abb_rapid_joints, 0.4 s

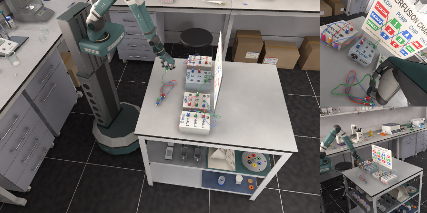R joints -5 35 124 -7 0, 525 52 172, -16 -1 -99, 99 7 -16, 2, tips 16 34 107, 19 56 108, 6 45 63. Torso joints 822. Base. Camera 1009 -1028 1173, -30 58 -76, 91 41 -5
MoveAbsJ [-4.5,34.8,124.0,-6.8,0.5], vmax, fine, tool0;
g_MoveTo 1.6;
Set_thumb [16.4,33.9,106.9];
Set_index [18.7,56.3,108.3];
Set_middle [6.3,44.7,63.0];
Set_torso [822.2];
Set_base [0.0,0.0,0.0];

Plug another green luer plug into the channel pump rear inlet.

g_MoveTo 0.3;
Set_thumb [18.3,50.9,96.1];
Set_index [22.4,39.3,95.6];
Set_middle [6.3,44.8,63.0];
Set_base [-0.1,0.0,0.0];
